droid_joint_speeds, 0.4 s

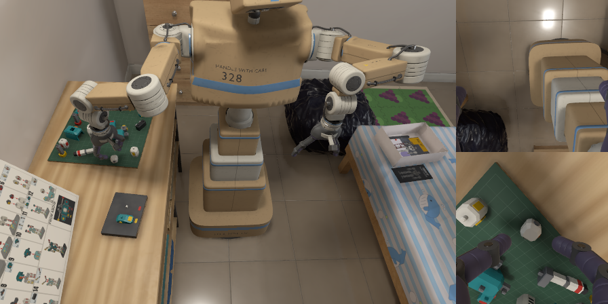R joints 96 2 105 113 70 4 -154, 237 -512 869, -11 -3 -99, 64 -77 -5, 40, tips 0 -29 146, 0 28 147. L joints 115 32 -100 117 -84 19 -95, 345 220 997, 0 0 -100, 0 -100 0, 126, tips 0 75 146, 0 -74 147. Torso joints 499. Base. Camera 943 -171 1784, -61 9 -79, 6 100 7

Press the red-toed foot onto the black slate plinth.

[-0.08, 0.41, -0.15, 0.40, 0.01, -0.11, -0.11, 0.69, 0.000, 0.000, 0.000, 0.000, 0.000, 0.000, 0.00, 0.00, 0.00, 0.00, 0.00, 0.00, 0.00, 0.00, 0.000, 0.000, 0.000, 0.000, 0.000, 0.000, 0.000, 0.000, 0.000, 0.000]
